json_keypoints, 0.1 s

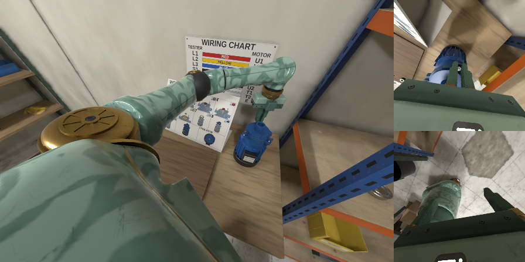R 258 -288 -13, 0 -1 -100, -12 -99 1, 110. L 591 273 212, 0 0 -100, 80 -59 0, 9. Base. Head 55 46. Camera 104 66 599, 40 57 -72, 82 -57 0
{"right": {"points": [258.0, -286.9, 107.2, 265.4, -223.3, -13.4, 250.0, -352.4, -12.3]}, "left": {"points": [591.5, 273.5, 332.2, 602.9, 264.6, 212.2, 579.5, 281.9, 212.2]}, "base": [0.0, 0.0, 0.000], "head": [0.961, 0.803]}

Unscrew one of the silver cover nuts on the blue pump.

{"right": {"points": [258.1, -287.0, 107.1, 265.5, -223.4, -13.4, 250.1, -352.5, -12.3]}, "left": {"points": [591.5, 273.7, 331.7, 609.5, 262.2, 211.7, 572.7, 284.7, 211.7]}, "base": [0.0, 0.1, 0.000]}
